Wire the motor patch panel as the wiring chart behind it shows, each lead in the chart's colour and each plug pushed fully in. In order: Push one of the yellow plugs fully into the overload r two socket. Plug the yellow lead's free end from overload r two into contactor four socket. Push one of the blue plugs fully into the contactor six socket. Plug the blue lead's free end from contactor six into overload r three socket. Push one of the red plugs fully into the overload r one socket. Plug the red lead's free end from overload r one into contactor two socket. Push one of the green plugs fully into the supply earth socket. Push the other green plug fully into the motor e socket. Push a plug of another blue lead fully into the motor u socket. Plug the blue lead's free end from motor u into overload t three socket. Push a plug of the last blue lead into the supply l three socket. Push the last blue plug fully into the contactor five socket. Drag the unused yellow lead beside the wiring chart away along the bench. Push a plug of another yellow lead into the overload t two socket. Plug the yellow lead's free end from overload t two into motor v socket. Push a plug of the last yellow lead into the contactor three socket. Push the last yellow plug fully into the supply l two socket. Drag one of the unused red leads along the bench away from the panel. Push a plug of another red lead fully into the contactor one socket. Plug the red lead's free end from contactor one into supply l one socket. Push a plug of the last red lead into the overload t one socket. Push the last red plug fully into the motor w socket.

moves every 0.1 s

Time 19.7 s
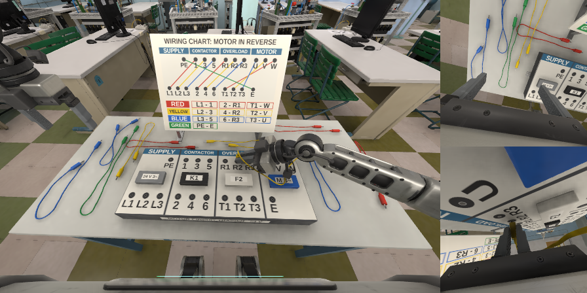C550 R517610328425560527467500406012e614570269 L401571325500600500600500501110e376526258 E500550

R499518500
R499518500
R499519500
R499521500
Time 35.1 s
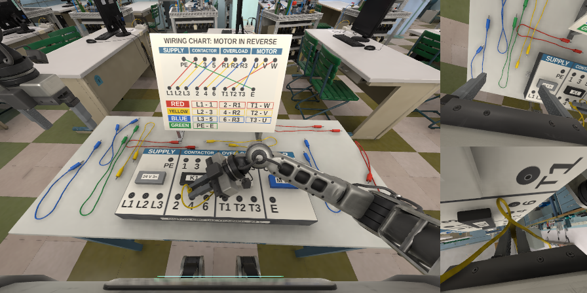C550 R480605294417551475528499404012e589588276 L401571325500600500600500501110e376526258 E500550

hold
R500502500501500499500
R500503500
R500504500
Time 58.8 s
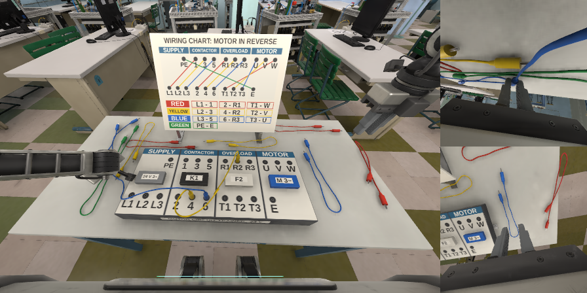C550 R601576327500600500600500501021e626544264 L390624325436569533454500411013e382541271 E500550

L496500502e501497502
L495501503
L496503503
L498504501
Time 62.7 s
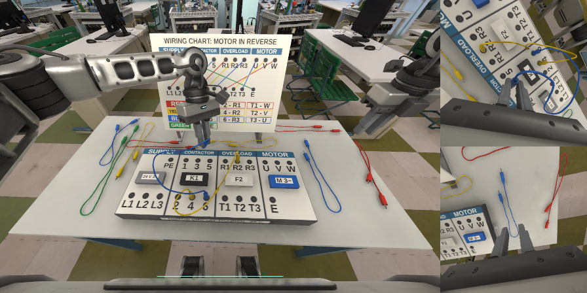C550 R601577327500600500600500501021e626544264 L493590327512591461424483437012e427534307 E500550

L560499500491502485500
L558500501491502485500
L554507501492502485500
L547516501493502485500
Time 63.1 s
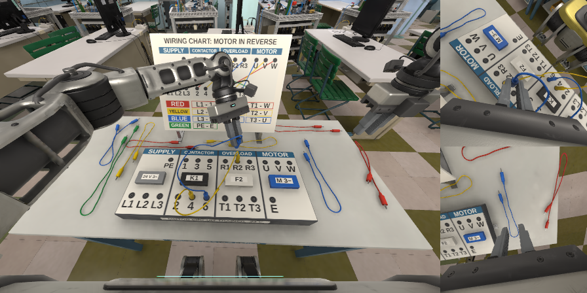C550 R601577327500600500600500501021e626544264 L515590327527582450419491442012e446542309 E500550

L534525501495501488500
L521531501497500492500
L510529501
L503523500500500499500
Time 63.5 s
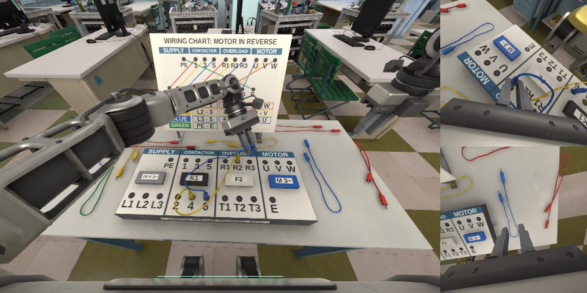C550 R601577327500600500600500501021e626544264 L528602327539573444418500443012e457551307 E500550

L500514500500500500500
L499507500
hold
hold
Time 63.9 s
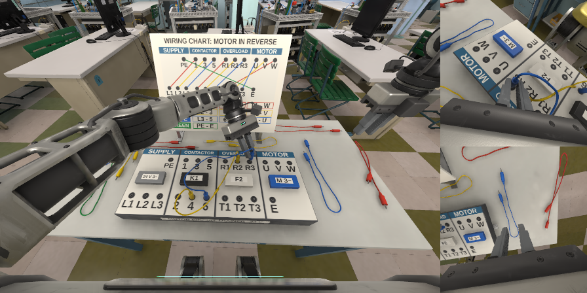C550 R601577327500600500600500501021e626544264 L528606327539573444418500443012e458552306 E500550

hold
L500500500
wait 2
L500501500
L500502500501500500500
L500503500
L500503500
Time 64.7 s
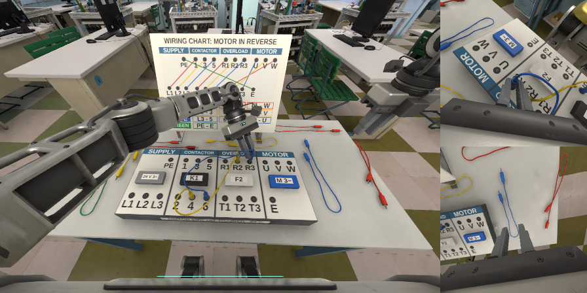C550 R601577327500600500600500501021e626544264 L528607327539574445418500443012e458553306 E500550

L500504500
L500504500
L500504500
L501504500
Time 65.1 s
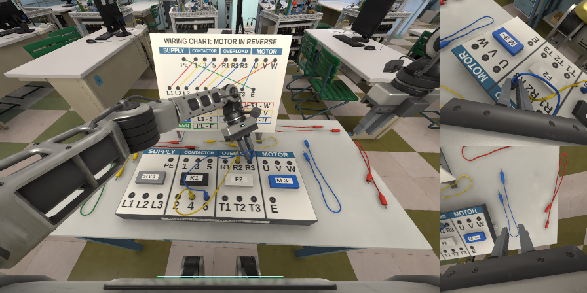C550 R601577327500600500600500501021e626544264 L528608327539574444418500443012e459553306 E500550

L501504500
L501505500
L501505500
L501505500
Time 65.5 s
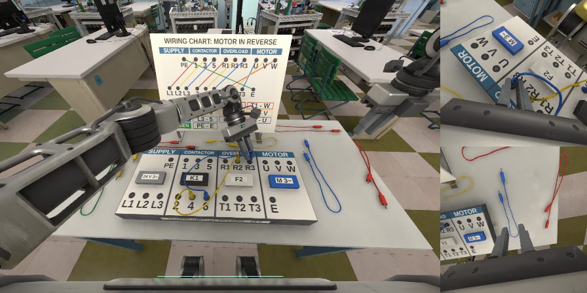C550 R601577327500600500600500501021e626544264 L528609327539573444418500443012e459554306 E500550

hold
hold
hold
L501503500
L501505500
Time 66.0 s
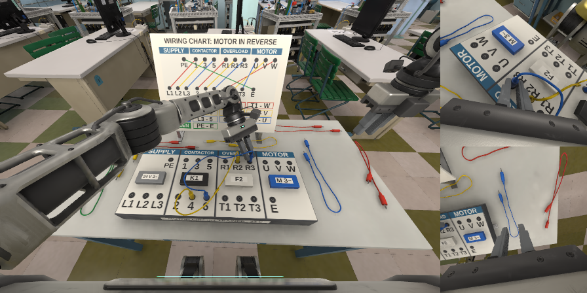C550 R601577327500600500600500501021e626544264 L528609327539574444418500443012e460554306 E500550

L501507500
L501508500
L501510500
L501511500
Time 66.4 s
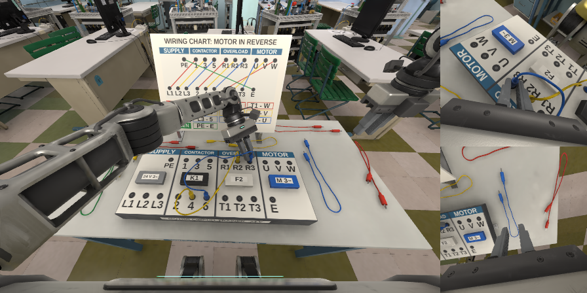C550 R601576327500600500600500501021e627544264 L528610328539573444418500443012e460554306 E500550

L501512500
L501514500
L501515500
L501515500
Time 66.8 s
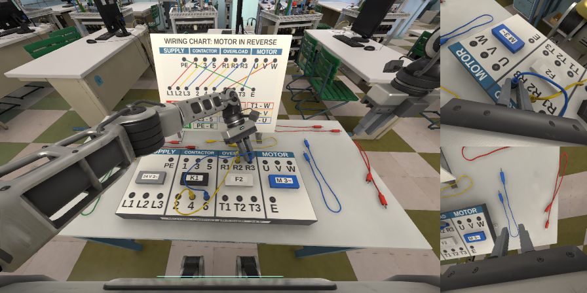C550 R601577327500600500600500501021e627544264 L528611328539572443418500443012e461555305 E500550

L501516500
L501517499
L501519499
L501521499
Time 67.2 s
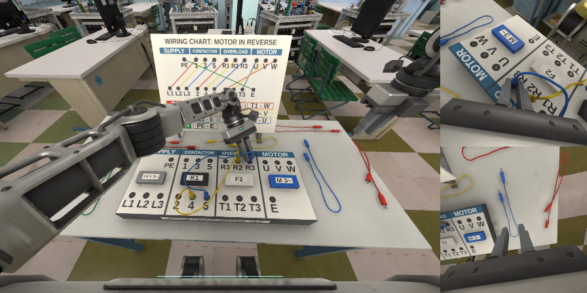C550 R601576327500600500600500501021e627544264 L528611328540572443417501443013e462555305 E500550

L501523499
L501525499
L501525500
L501523500
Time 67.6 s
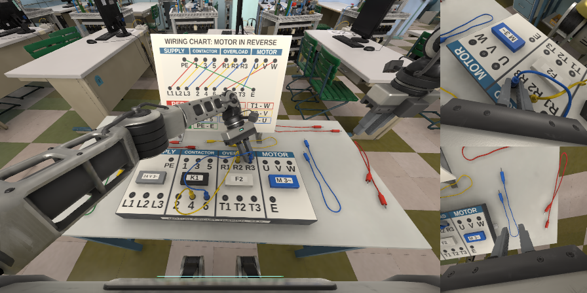C550 R601576327500600500600500501021e627544264 L528613328540572443418500443013e464556305 E500550

L501525500
L501502502500500500500
hold
hold
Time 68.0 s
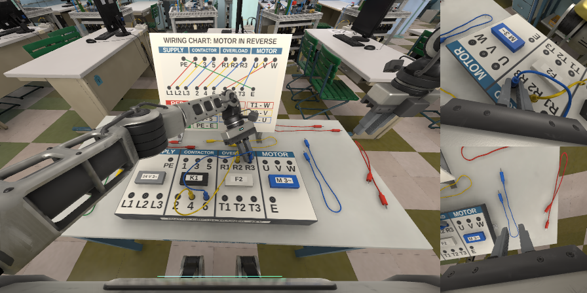C550 R601576327500600500600500501021e626544264 L528612327539571442417500444012e463556304 E500550

hold
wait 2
L501501502
L501500502
hold
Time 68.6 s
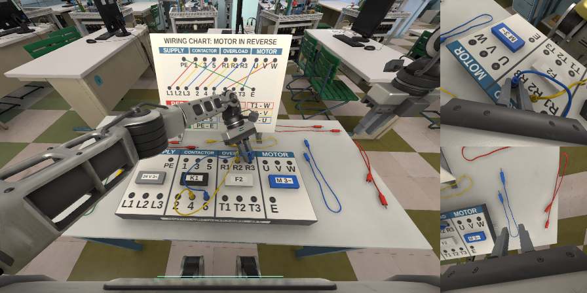C550 R601576327500600500600500501021e626544264 L528612327539571442417500444012e463556304 E500550

hold
R500501500 L500500500500500500500
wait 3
L500500500500500500510
L500500500500500500509
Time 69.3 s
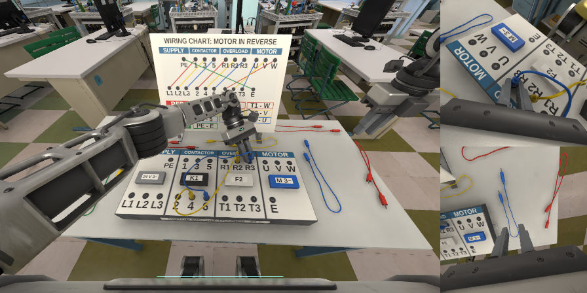C550 R601577327500600500600500501021e626544264 L528612327539571442417500444023e463556304 E500550

hold
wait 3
R501501499500502500500 L499498503
R502501498499505500500 L498494505
R504502497498510501500 L496488508501500499500
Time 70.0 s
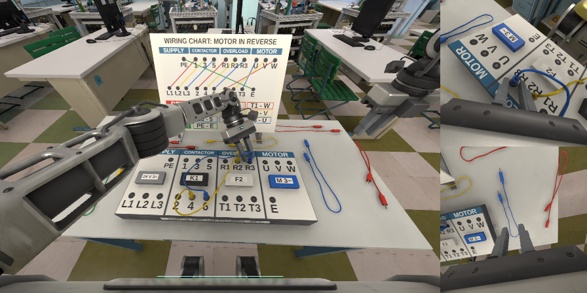C550 R601577327500600500600500499021e627544263 L527612328539571442417500444021e464555304 E500550

R506503495497515501500 L492484509502502498500
R509504493495521500500 L487478510505506497500
R511505491494525500500 L485473509507510494500
R512506490493529500500 L481472507510514491500
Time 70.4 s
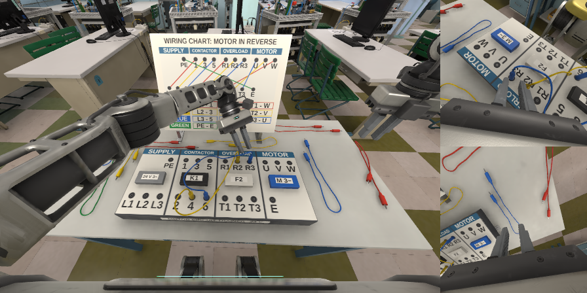C550 R604578325498600494597500474021e627543262 L523604332539573443414506449021e458550307 E500550

R513506489493531499500 L479472503513518489500
R512506489493531498500 L476475500515521488500
R513506489492531497500 L473479499516524487500
R513507490492531497500 L470484498516525487500
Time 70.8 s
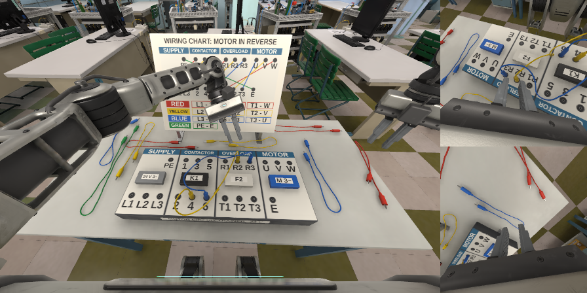C550 R610581319495599484572492431021e628543260 L512592333535579449406531483021e443545309 E500550

R513507490492530496500 L467489498515525488500
R513506489492530495500 L465494498515525489500
R513506489491530495500 L463497498515526489500
R513506489491530494500 L462498497514527490500
